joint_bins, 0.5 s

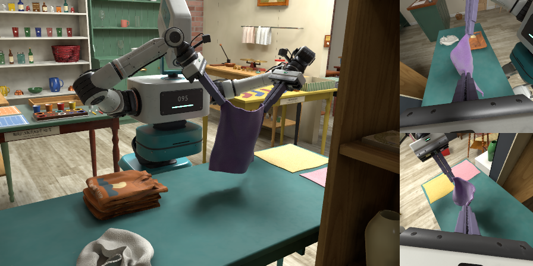R joints 114 38 -69 101 -67 81 30, 434 -30 1098, 27 56 -78, 72 -65 -22, 2. L joints 116 53 -92 86 -37 80 -53, 471 141 1059, 0 -74 -68, -100 2 -3, 3. Torso joints 210. Base. Camera 1396 -782 1350, -79 55 -29, 57 82 2

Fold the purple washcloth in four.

112 121 137 128 130 123 61 0 155 135 120 133 108 159 137 3 128 128 128 128
